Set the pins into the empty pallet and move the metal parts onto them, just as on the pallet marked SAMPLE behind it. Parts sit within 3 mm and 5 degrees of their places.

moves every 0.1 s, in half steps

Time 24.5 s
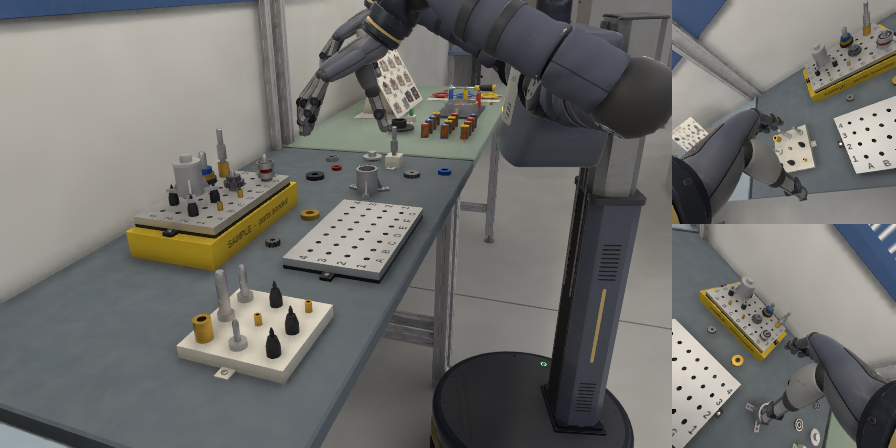C523 R505539558500600500401500513096t515488623i521606624m504606625r487607622l472604602e545503634 L500543452500600500599500487096t515512623i521394624m504394625r487393622l472396602e586529410

hold
B500500497
B500500491
B500500481
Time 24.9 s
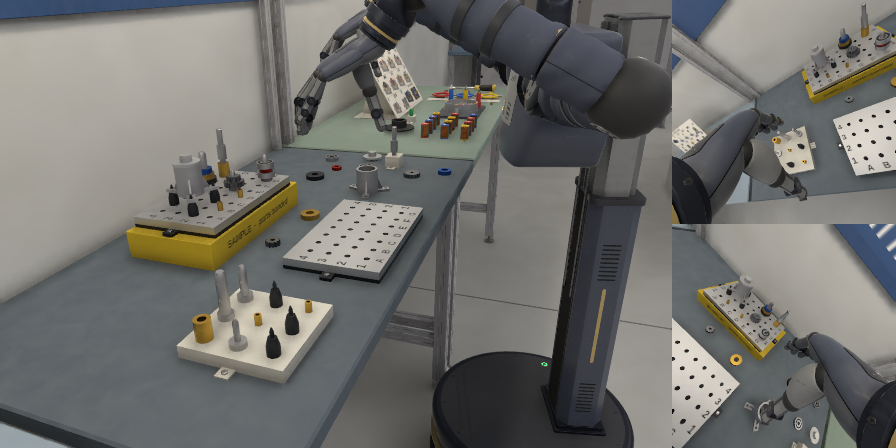C523 R505539560500600500401500515096t515488623i521606624m504606625r487607622l472604602e546503635 L498543454500600500599500485096t515512623i521394624m504394625r487393622l472396602e584529411

B500500471
R500500506 L498500504 B500500462
B500500455
L500498503 B500500447
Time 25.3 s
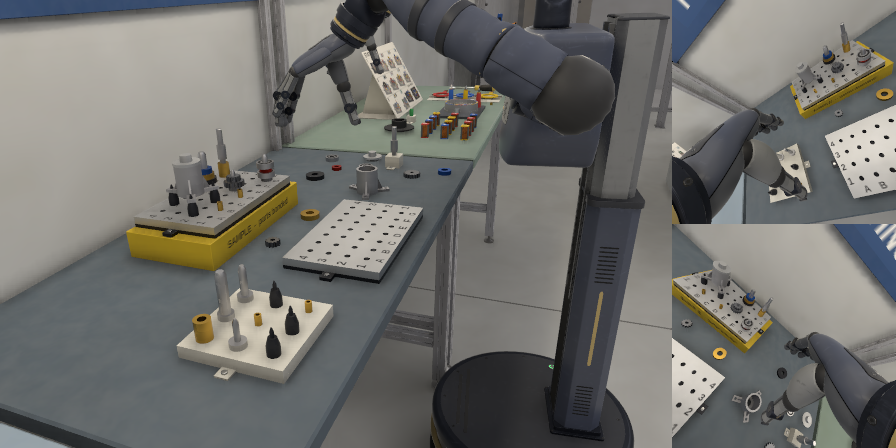C523 R507539572500600500403500525096t515488623i521606624m504606625r487607622l472604602e557503643 L489543468500600500597500475096t515512623i521394624m504394625r487393622l472396602e570528416

B500500440
B500500435
L500500503 B500500430
R501500501 B500500426
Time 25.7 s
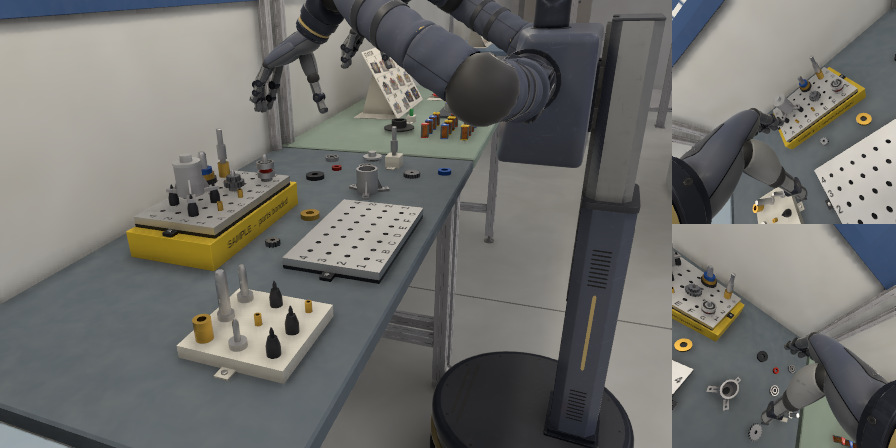C523 R516539598500600500411500546096t515488623i521606624m504606625r487607622l472604602e577503653 L475543500500600500589500454096t515512623i521394624m504394625r487393622l472396602e545528429

B500500423
B500500421
B500500420
B500500421
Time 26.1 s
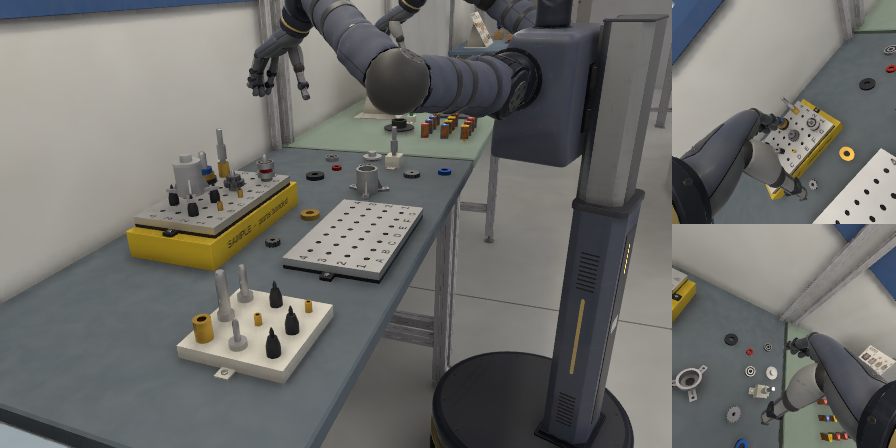C523 R532539622500600500425500566096t515488623i521606624m504606625r487607622l472604602e605503661 L469543537500600500575500434096t515512623i521394624m504394625r487393622l472396602e520527450

B500500422
B500500425
B500500429
B500500434
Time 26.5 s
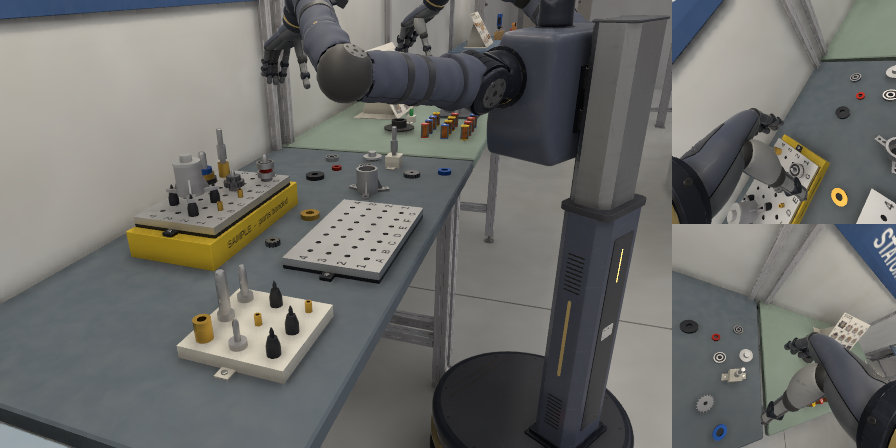C523 R552539640500600500442500581096t515488623i521606624m504606625r487607622l472604602e632503662 L471543572500600500558500419096t515512623i521394624m504394625r487393622l472396602e501527476

B500500440
B500500446
B500500454
L500500497 B500500462
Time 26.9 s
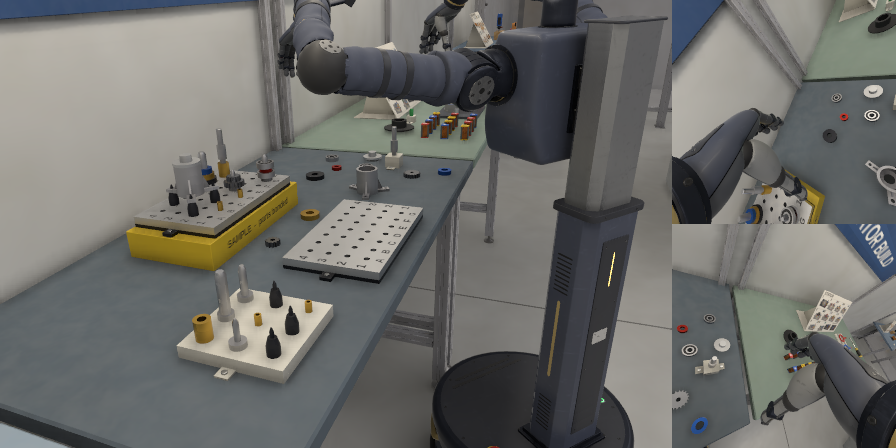C523 R568539650500600500455500590096t515488623i521606624m504606625r487607622l472604602e652503658 L477543595500600500544500410096t515512623i521394624m504394625r487393622l472396602e491527498

B500500470
B500500479
R499500499 L499500499 B500500489
R497500497 L497500497 B497500497
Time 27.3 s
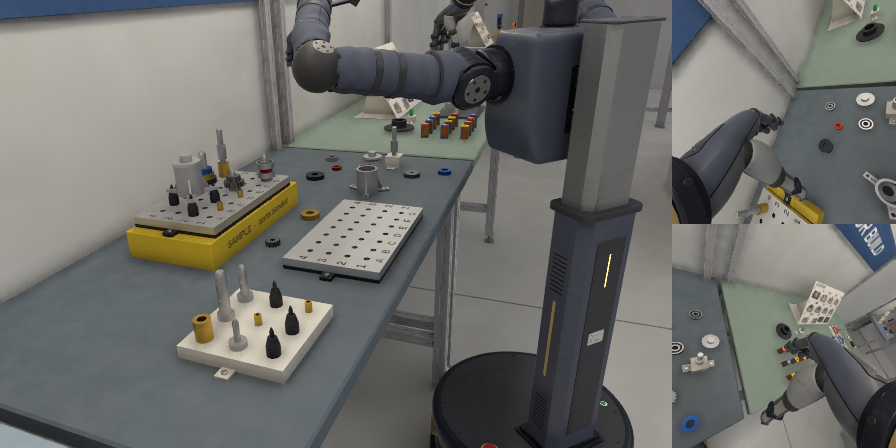C523 R574539652500600500460500592096t515488623i521606624m504606625r487607622l472604602e659503656 L480543602500600500539500408096t515512623i521394624m504394625r487393622l472396602e488528507

B487500500
L502498496 B472500501
B459500501
B449500500
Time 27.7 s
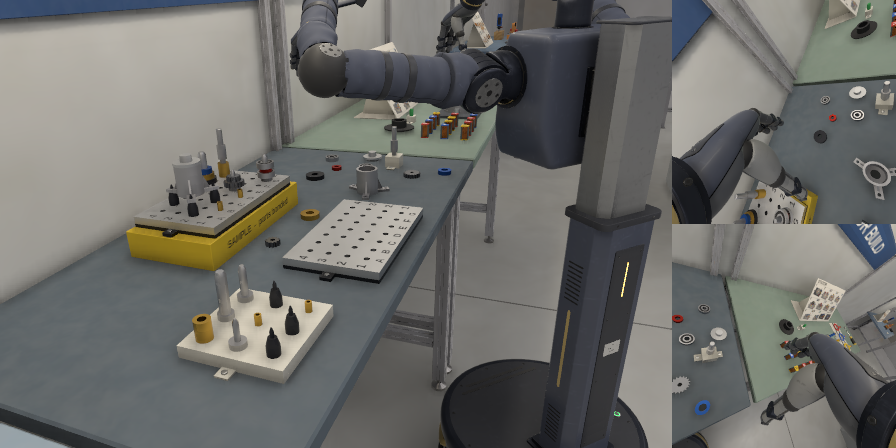C523 R578539640500600500460500592096t515488623i521606624m504606625r487607622l472604602e663503646 L485543590500600500540500408096t515512623i521394624m504394625r487393622l472396602e492529497

R506494492 B445500500
B446500500
B452500500
B462500499
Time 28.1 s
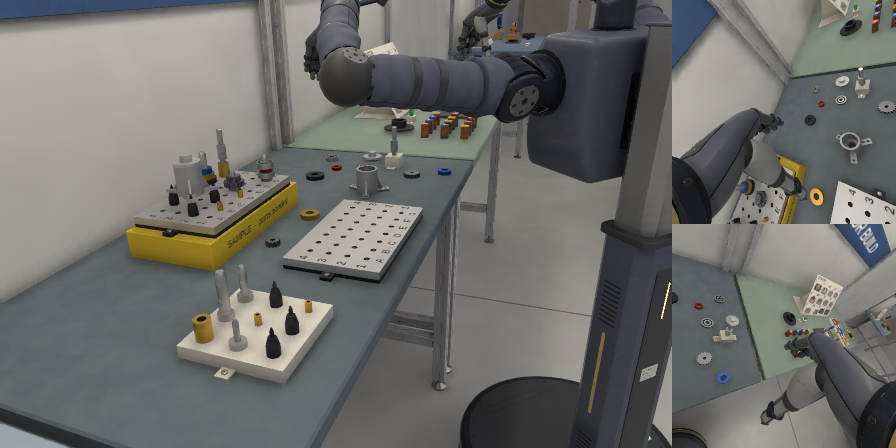C523 R588538618500600500460500592096t515488623i521606624m504606625r487607622l472604602e673503624 L495543568500600500540500408096t515512623i521394624m504394625r487393622l472396602e501529475

B476500499
B490500501
B499500506
B501500514
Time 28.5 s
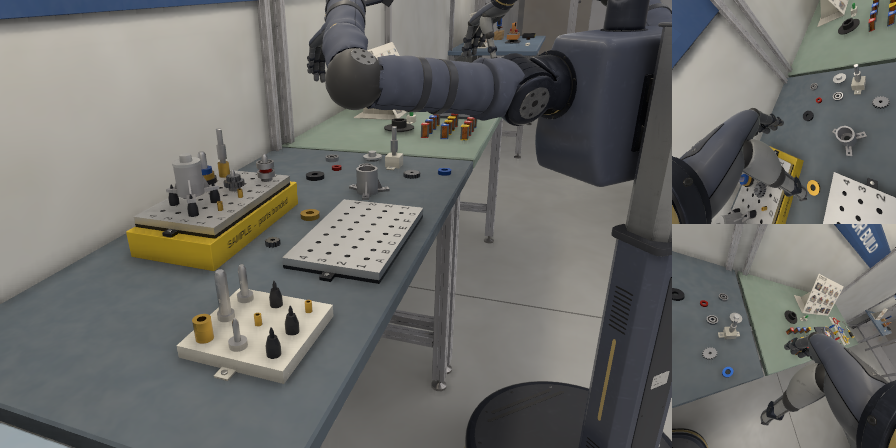C523 R589539615500600500459500591096t515488623i521606624m504606625r487607622l472604602e675503619 L496543564500600500540500409096t515512623i521394624m504394625r487393622l472396602e504529469

B501500524
R499498493 L499498493 B500500533
L500498492 B500500542
B500500549
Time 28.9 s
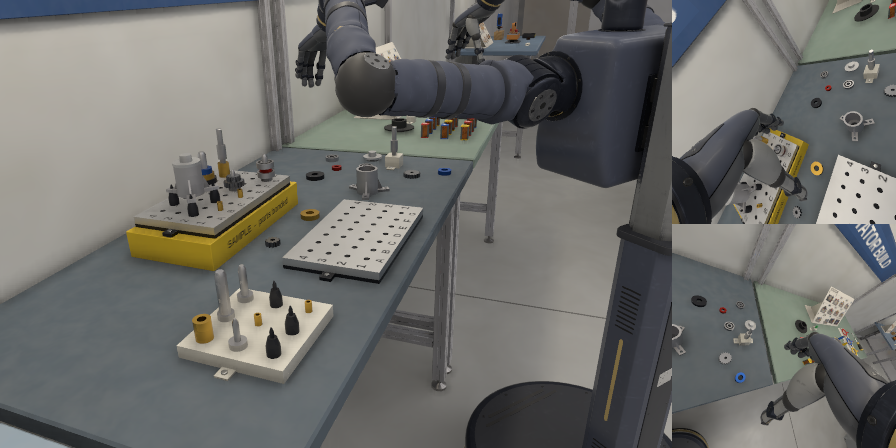C523 R577538608500600500450500586096t515488623i521606624m504606625r487607622l472604602e664503622 L490543547500600500550500414096t515512623i521394624m504394625r487393622l472396602e508529456

R499500501 L499500501 B500500556
R499500501 B500500562
L500498497 B500500568
B500500572
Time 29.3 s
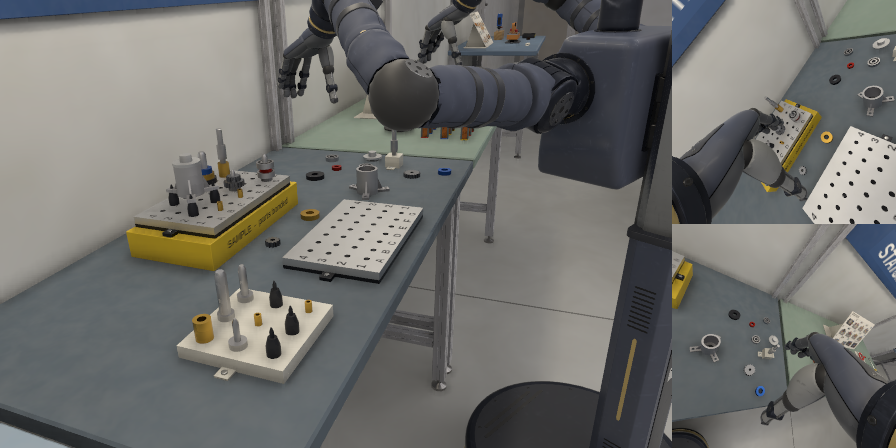C523 R558539594500600500434500575096t515488623i521606624m504606625r487607622l472604602e642503624 L485543517500600500566500425096t515512623i521394624m504394625r487393622l472396602e520529433

R500500497 L502500496 B500500576
B500500578
R500500500 B500500580
B500500580
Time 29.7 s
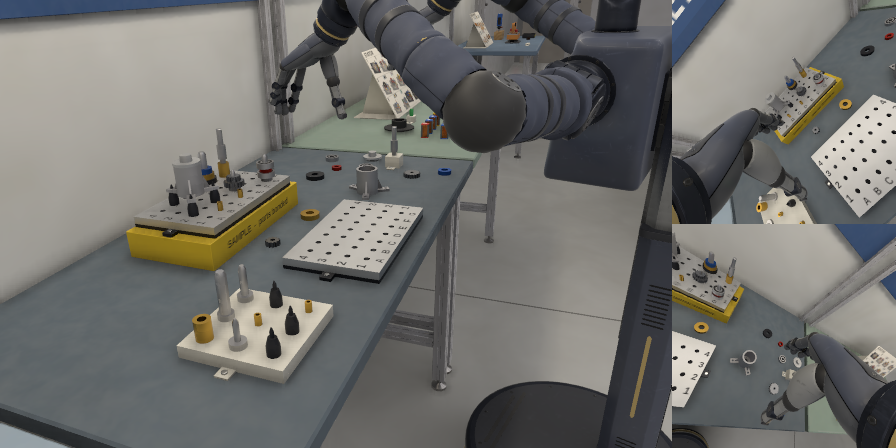C523 R539539572500600500418500557096t515488623i521606624m504606625r487607622l472604602e613503622 L487543480500600500582500443096t515512623i521394624m504394625r487393622l472396602e541530407

B500500579
B500500577
B500500574
B500500570
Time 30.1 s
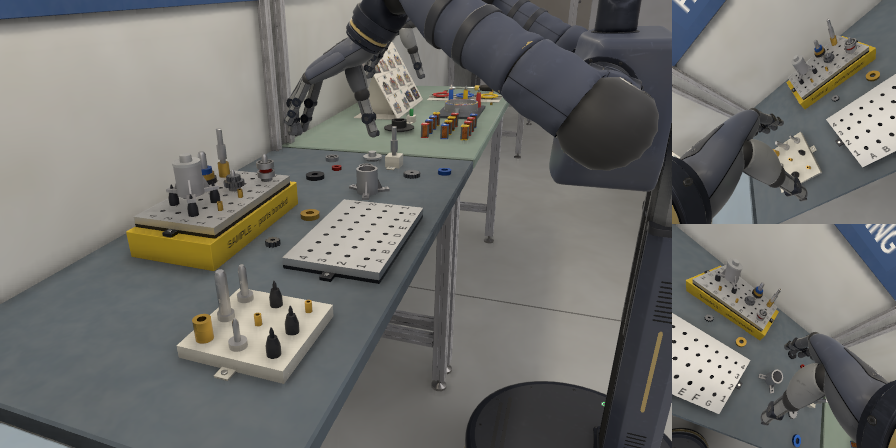C523 R527539547500600500407500536096t515488623i521606624m504606625r487607622l472604602e587503613 L498543446500600500593500464096t515512623i521394624m504394625r487393622l472396602e567530387

B500500564
B500500558
B500500551
L500500503 B500500544
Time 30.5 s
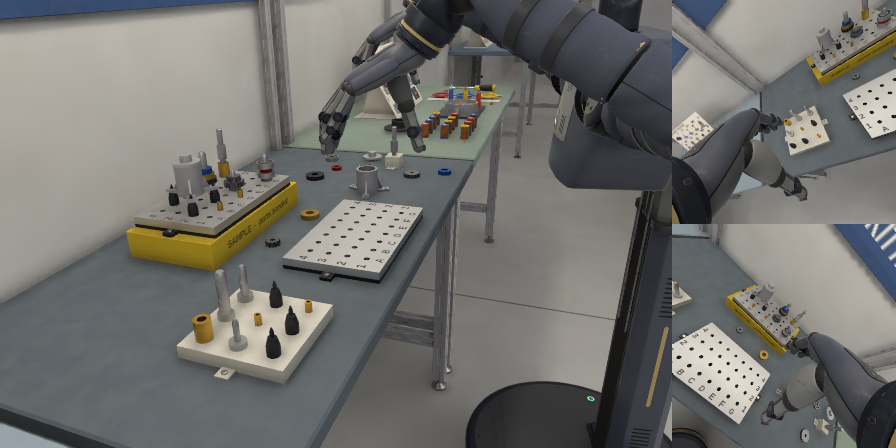C523 R522539528500600500402500519096t515488623i521606624m504606625r487607622l472604602e569503602 L511543423500600500598500481096t515512623i521394624m504394625r487393622l472396602e590530376

R501500504 B500500535
L500498503 B500500527
L500498503 B500500518
R500500503 L498500504 B500500508
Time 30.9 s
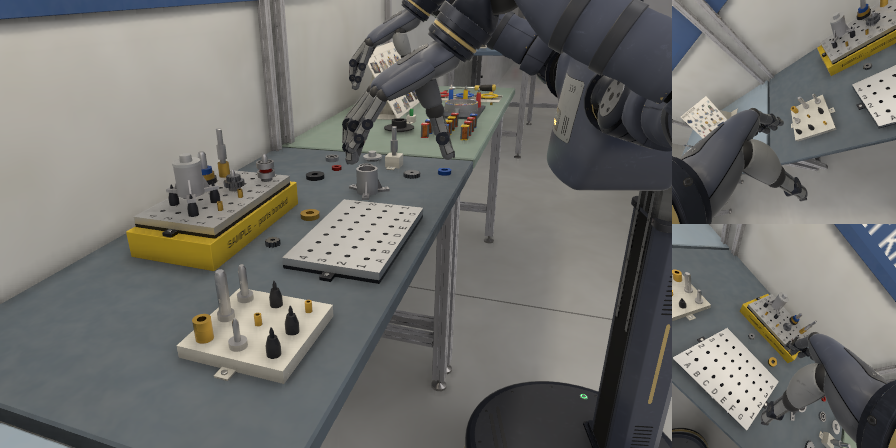C523 R521539519500600500401500512096t515488623i521606624m504606625r487607622l472604602e561503596 L517543414500600500599500488096t515512623i521394624m504394625r487393622l472396602e602529373

hold
hold
hold
hold
hold
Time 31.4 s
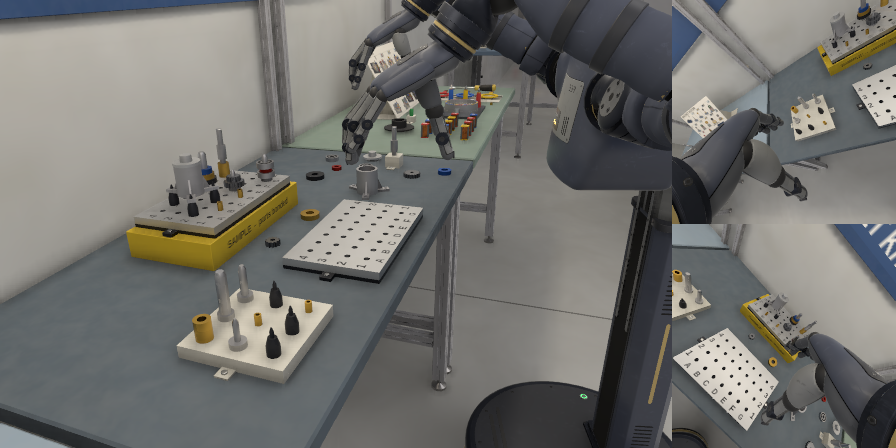C523 R520539520500600500401500512096t515488623i521606624m504606625r487607622l472604602e561503596 L517543414500600500599500488096t515512623i521394624m504394625r487393622l472396602e603529373

hold
R501502499497500500500
R505506493492502497500
R506508486483502491500e500506506
R508512479477504486500e501508510
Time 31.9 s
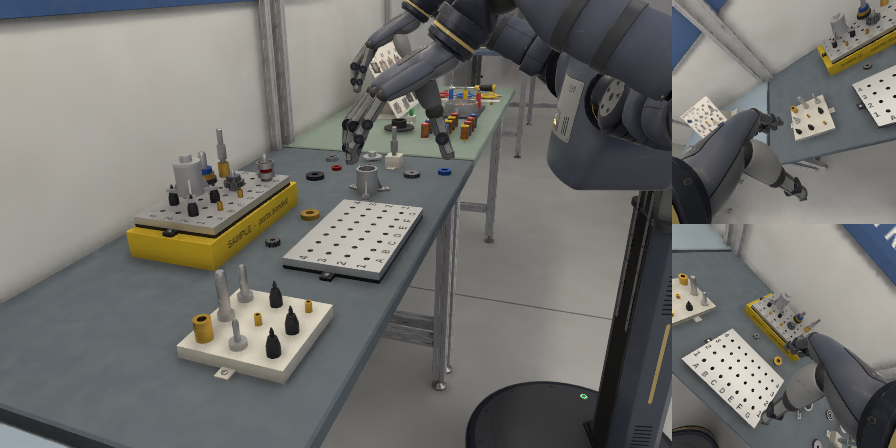C523 R521540518503600493401504513096t515488623i521606624m504606625r487607622l472604602e560504597 L517543414500600500599500488096t515512623i521394624m504394625r487393622l472396602e603529373

R513514472470506484500e498514513
R520514466461508478500e496520517
R523512460455510471500e498524521
R525504456449514468500e499528523
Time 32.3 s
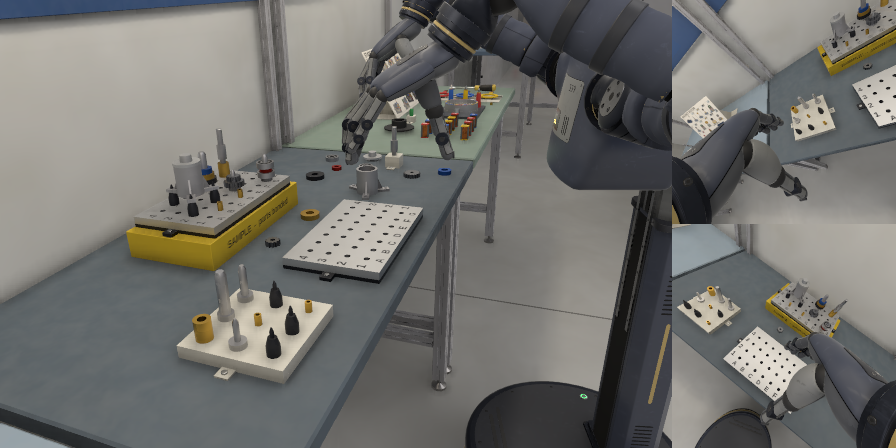C523 R526543509518592465404525515096t515488623i521606624m504606625r487607622l472604602e560508600 L517543414500600500599500488096t515512623i521394624m504394625r487393622l472396602e603529373

R526496452444518462500e499532525
R526484452437524455500e500536530
R523470454432528446500e501536528
R518456460428532438500e506538533
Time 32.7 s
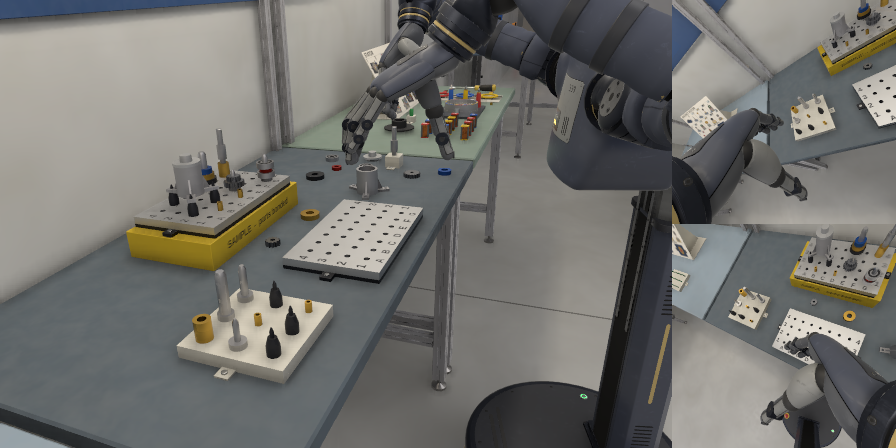C523 R532538497535556425422562510096t515488623i521606624m504606625r487607622l472604602e560515605 L517543414500600500599500488096t515512623i521394624m504394625r487393622l472396602e603529373

R506442468427536431500e506542533
R492430480426540421500e507548534
R475422496423542413500e510550534
R455418516421544407500e515550538
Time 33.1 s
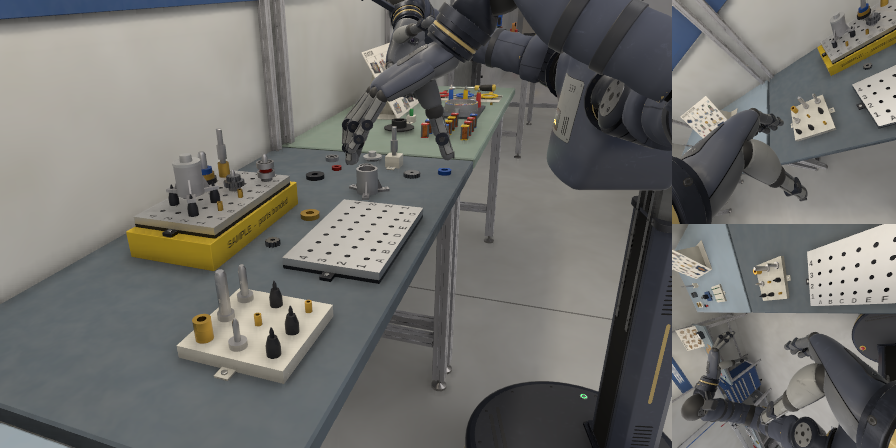C523 R530520491520487403469593481096t515488623i521606624m504606625r487607622l472604602e561524613 L517543414500600500599500488096t515512623i521394624m504394625r487393622l472396602e603529373

R433422539421544401500e518550538
R413434562420544394500e521552538
R397454586417544391500e524548535
R387480605415542388500
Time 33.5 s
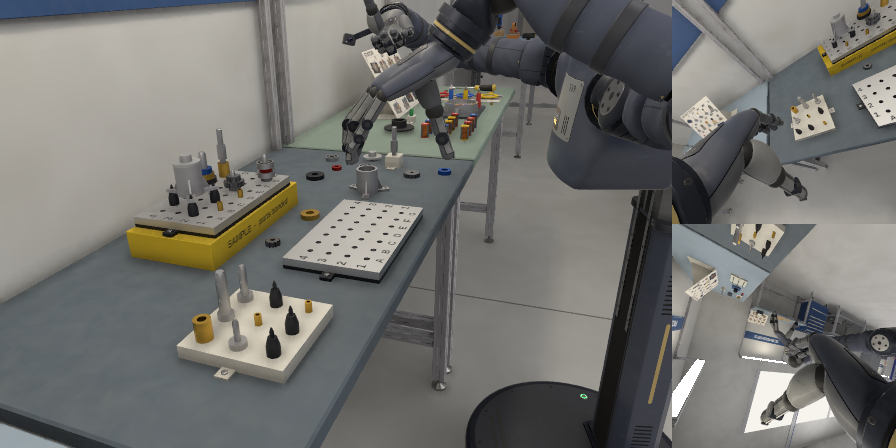C523 R510504505457442431523567430096t515488623i521606624m504606625r487607622l472604602e566534620 L517543414500600500599500488096t515512623i521394624m504394625r487393622l472396602e603529373

R382510623413542387500
R386538636412542391500
R395554644413544401500
R409552647418548415500
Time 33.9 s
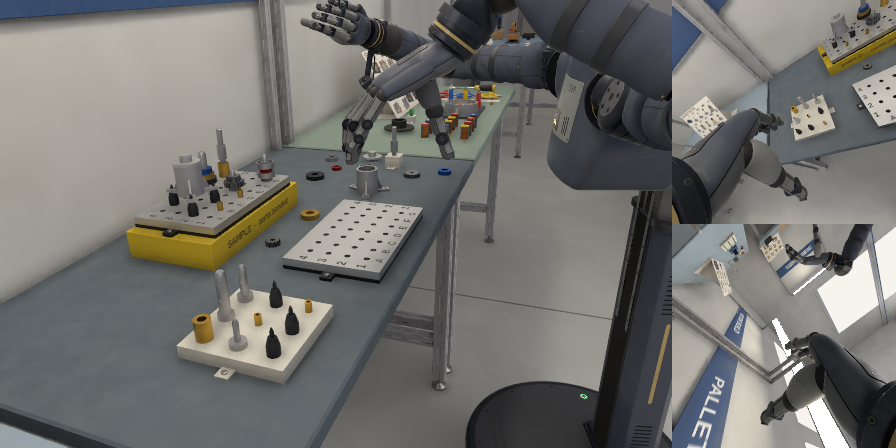C523 R485510531407469479523496403096t515488623i521606624m504606625r487607622l472604602e572544627 L517543414500600500599500488096t515512623i521394624m504394625r487393622l472396602e603529373

R425544646426552427500
R442546642432552434500e518514514
R460554634436550439500e515516511
R479568622441548441500e514514509
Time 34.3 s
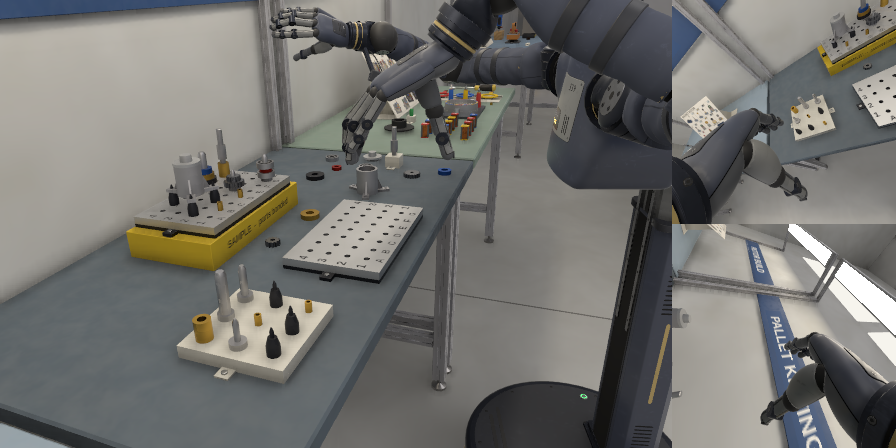C523 R469525568407530522464442427096t515488623i521606624m504606625r487607622l472604602e576548630 L517543414500600500599500488096t515512623i521394624m504394625r487393622l472396602e603529373

R496576609446546444500e514510509
R511580593452542444500e508506506
R526578576454538447500e507508505
R535572563459534448500e507506505
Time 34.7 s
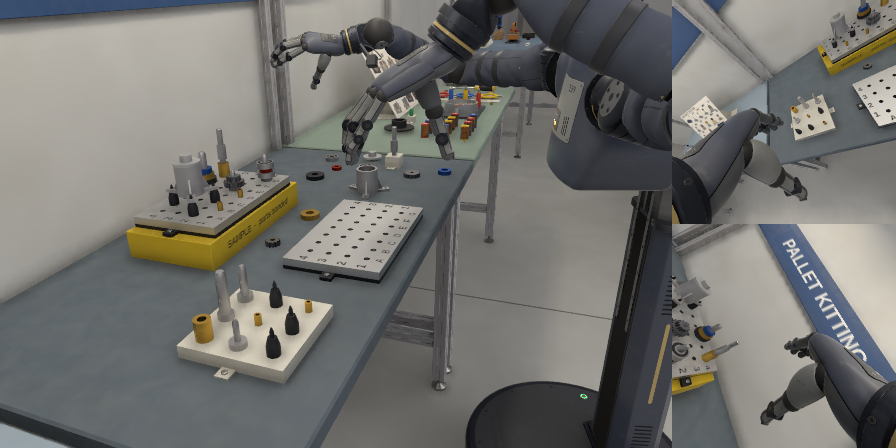C523 R472544589439574527422447468096t515488623i521606624m504606625r487607622l472604602e579550632 L517543414500600500599500488096t515512623i521394624m504394625r487393622l472396602e603529373

R543564550464530452500e507502505
R548558538468528456500e506504503
R547550528471524459500e506504503
R546540521476520462500e506504503
